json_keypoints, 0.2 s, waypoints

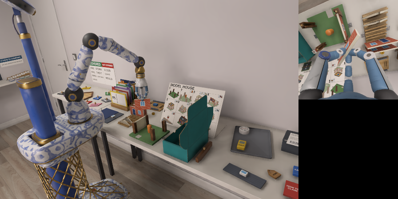R 424 -218 1017, -8 -2 -100, 73 68 -7, 4, tips 0 -14 147, 8 5 144, -6 5 144. Base. Camera -496 -1165 1548, 67 64 -38, 66 -75 -10
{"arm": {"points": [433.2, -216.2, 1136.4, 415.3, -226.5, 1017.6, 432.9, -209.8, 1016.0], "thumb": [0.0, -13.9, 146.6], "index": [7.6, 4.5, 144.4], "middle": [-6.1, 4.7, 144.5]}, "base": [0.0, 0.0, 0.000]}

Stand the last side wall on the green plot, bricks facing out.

{"arm": {"points": [422.6, -266.1, 1137.1, 404.9, -278.5, 1018.6, 415.5, -261.6, 1016.9], "thumb": [0.0, 2.2, 137.7], "index": [4.0, -6.2, 139.5], "middle": [-4.1, -6.2, 140.5]}, "base": [0.0, 0.1, 0.000]}
